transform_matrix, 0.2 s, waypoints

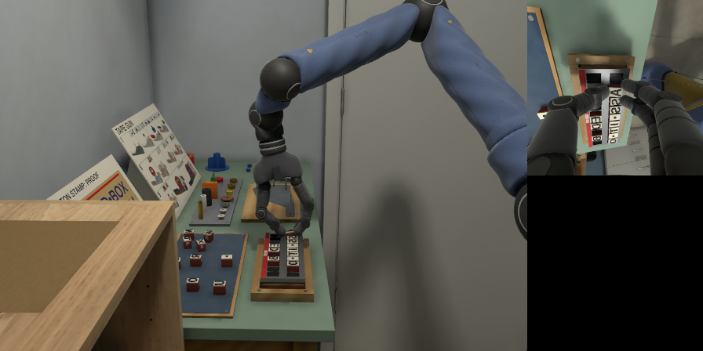R 462 -606 71, -15 17 -98, -91 37 20, 17, tips 0 -20 177, 15 19 178, -15 19 178. Base. Camera 875 383 523, -32 -90 -29, -94 34 -1
matrix: -0.398 -0.906 -0.146 0.462 -0.912 0.374 0.167 -0.606 -0.097 0.200 -0.975 0.071; gripper: 0.017; thumb: 0.000 -0.020 0.177; index: 0.015 0.019 0.178; middle: -0.015 0.019 0.178
base: 0.000 0.000 0.000

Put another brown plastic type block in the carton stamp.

matrix: -0.398 -0.906 -0.144 0.462 -0.912 0.375 0.166 -0.606 -0.096 0.198 -0.976 0.071; gripper: 0.019; thumb: 0.000 -0.022 0.177; index: 0.015 0.021 0.178; middle: -0.015 0.021 0.178
